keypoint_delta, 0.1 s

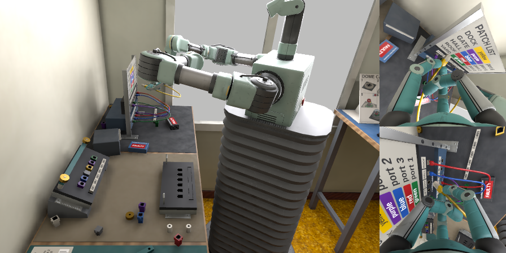R -172 472 1316, -48 87 0, 81 45 -38, 15, tips 0 27 100, 9 3 147, -9 2 147. L -165 424 1147, -82 55 17, -51 -83 24, 15, tips 0 -28 100, 10 -6 147, -7 -3 146. Base. Camera 697, 2 48 88, 100 -5 0

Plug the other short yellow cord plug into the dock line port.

R504515536486487495461479513t500500500i490499496m510499496 L488521536511501533514508525t500500500i481503490m519501490 B500500500
